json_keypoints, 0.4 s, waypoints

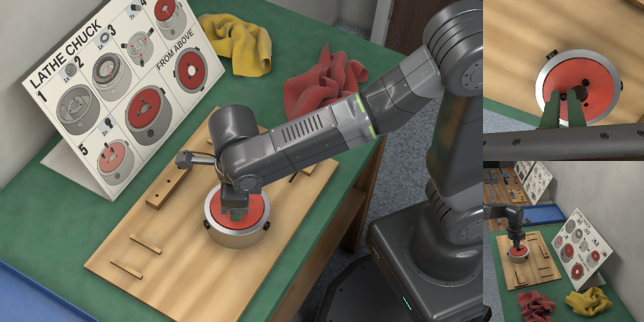R 463 -145 82, 0 0 -100, -42 -91 0, 10. Camera 715 489 1147, -23 -55 -80, -92 39 -1
{"arm": {"points": [463.4, -144.9, 202.2, 469.7, -131.6, 82.2, 457.2, -158.5, 82.2]}}

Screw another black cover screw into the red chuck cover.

{"arm": {"points": [463.3, -144.8, 201.7, 469.3, -137.0, 81.7, 457.2, -152.9, 81.7]}}
